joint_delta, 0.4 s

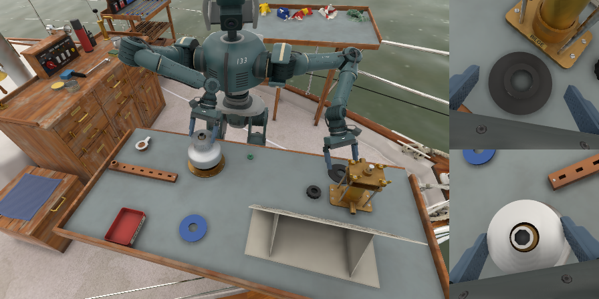R joints 121 15 -111 129 -104 80 124, 388 -47 1060, 56 -10 -82, -17 -98 1, 90. L joints 95 122 -117 131 -142 49 59, 305 529 946, 55 33 -77, 50 -87 -1, 110. Torso joints 436. Base. Camera 997 249 1724, -63 -21 -75, -26 96 -5

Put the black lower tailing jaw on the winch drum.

R489494490503482499513488 L500501500500500500500500 B500500500
